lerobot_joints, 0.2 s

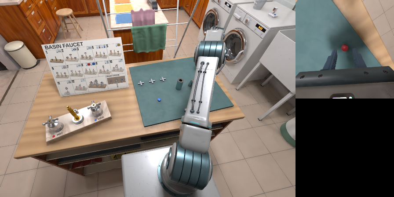R joints 27 63 -14 49 14 70 -6, 649 -370 59, 1 0 -100, -53 -85 0, 39. Torso joints 539. Base. Camera -4 136 681, 58 -11 -80, -19 -98 0
{"j1.pos": 26.6, "j2.pos": 63.0, "j3.pos": -14.4, "j4.pos": 48.5, "j5.pos": 13.9, "j6.pos": 69.6, "j7.pos": -6.3, "grip.pos": 36, "t1.pos": 538.7, "forward.pos": 0.0, "left.pos": 0.0, "turn_left.pos": 0.0}

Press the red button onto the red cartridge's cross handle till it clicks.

{"j1.pos": 26.6, "j2.pos": 64.2, "j3.pos": -14.2, "j4.pos": 49.2, "j5.pos": 14.0, "j6.pos": 67.8, "j7.pos": -6.4, "grip.pos": 36, "t1.pos": 538.7, "forward.pos": 0.0, "left.pos": 0.1, "turn_left.pos": 0.0}
